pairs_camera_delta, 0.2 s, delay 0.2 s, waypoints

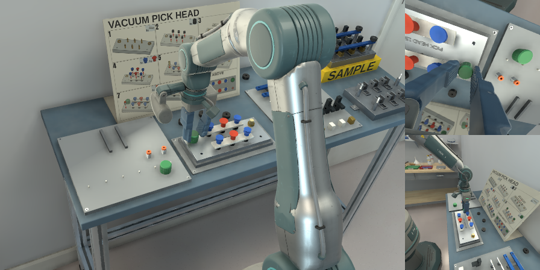R -37 1 1154, -11 73 67, -88 25 -41, 28. Camera 824, 11 -73 -67

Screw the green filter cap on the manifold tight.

position x=-2 y=-8 z=+9 rotation rx=-4.4 ry=+35.0 rz=+32.3 grip=-10
